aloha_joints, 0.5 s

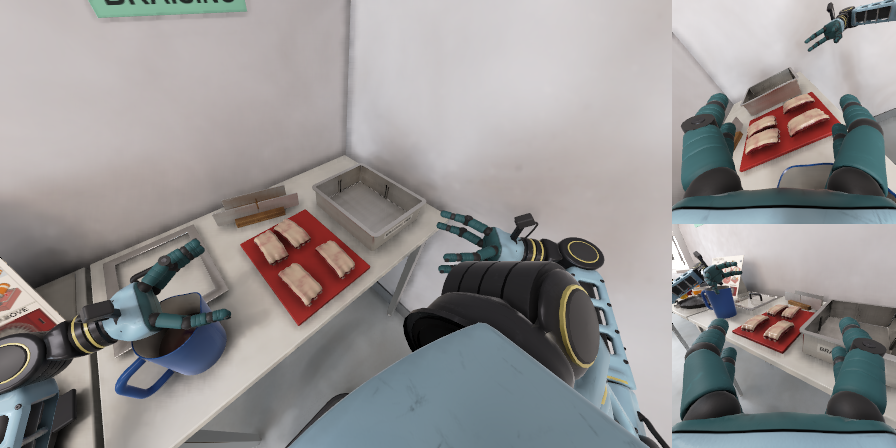R joints -48 5 78 115 135 -94 13, 191 -440 160, 84 54 -7, 54 -84 -4, 112, tips 19 -66 131, 19 66 131, -19 66 131, -19 -66 131. L joints 20 25 -23 107 108 -69 3, 413 -15 180, -11 -99 -7, -90 13 -42, 112, tips 19 66 131, 19 -66 131, -19 -66 131, -19 66 131. Torso joints 683. Base. Camera 111 -55 534, 53 -45 -72, -65 -76 0
[0.358, 0.429, -0.410, 1.873, 1.891, -1.213, 0.047, 1.00, 0.019, 0.066, 0.131, 0.019, -0.066, 0.131, -0.019, -0.066, 0.131, -0.019, 0.066, 0.131, -0.829, 0.080, 1.366, 2.011, 2.357, -1.635, 0.233, 1.00, 0.019, -0.066, 0.131, 0.019, 0.066, 0.131, -0.019, 0.066, 0.131, -0.019, -0.066, 0.131, 0.683, 0.000, 0.000, 0.000]

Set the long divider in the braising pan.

[0.357, 0.428, -0.407, 1.867, 1.896, -1.218, 0.035, 1.00, 0.019, 0.066, 0.131, 0.019, -0.066, 0.131, -0.019, -0.066, 0.131, -0.019, 0.068, 0.130, -0.829, 0.080, 1.366, 2.013, 2.357, -1.633, 0.235, 1.00, 0.019, -0.066, 0.131, 0.019, 0.066, 0.131, -0.019, 0.066, 0.131, -0.019, -0.066, 0.131, 0.683, 0.001, -0.004, 0.026]
